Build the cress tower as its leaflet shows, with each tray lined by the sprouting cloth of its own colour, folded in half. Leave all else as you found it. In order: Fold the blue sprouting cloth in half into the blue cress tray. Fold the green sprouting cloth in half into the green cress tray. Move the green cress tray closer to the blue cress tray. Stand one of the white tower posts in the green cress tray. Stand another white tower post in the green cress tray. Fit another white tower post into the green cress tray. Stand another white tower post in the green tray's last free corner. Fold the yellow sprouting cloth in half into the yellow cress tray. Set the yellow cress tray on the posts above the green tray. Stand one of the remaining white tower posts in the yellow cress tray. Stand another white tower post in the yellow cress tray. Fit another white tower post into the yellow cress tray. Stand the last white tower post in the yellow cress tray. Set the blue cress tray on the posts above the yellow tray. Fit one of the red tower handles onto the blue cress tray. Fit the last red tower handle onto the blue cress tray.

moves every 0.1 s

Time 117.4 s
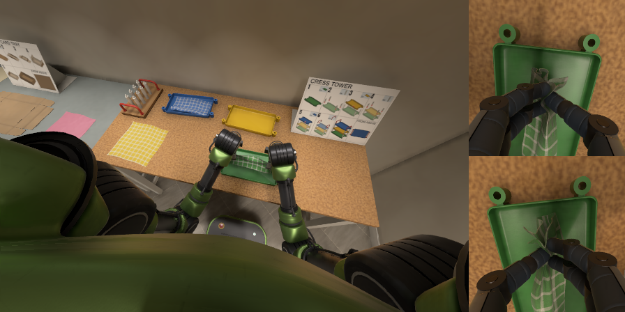C562 R543671328500600501477501403000t500494645i512508647m488508648e556656236 L498671340500600500521500598000t500506645i512495646m488495647e451656260

R499485495 L498485494
R499485494 L498485493
R498485494 L498485493
R498485493 L497485492
R498486492 L497486491
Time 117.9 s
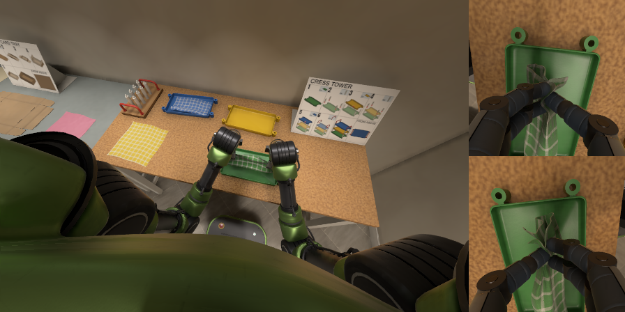C562 R542665326500600501476501403000t500494645i512508647m488508648e556656238 L497665338500600500521500598000t500506645i512495646m488495647e452656261

R498486490 L497487490
R497487490 L497487489
R497488489 L497488489
R498490490 L497490490
R498492491 L497492491
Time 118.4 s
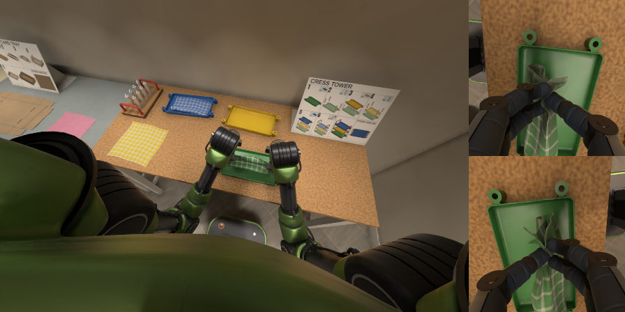C562 R541660323500600501476501403000t500494645i512508647m488508648e556656238 L496660334500600500521500598000t500506645i512495646m488495647e452656261

R499493493 L497494493
R499495495 L498495494
R499497496
hold
hold
R500499499
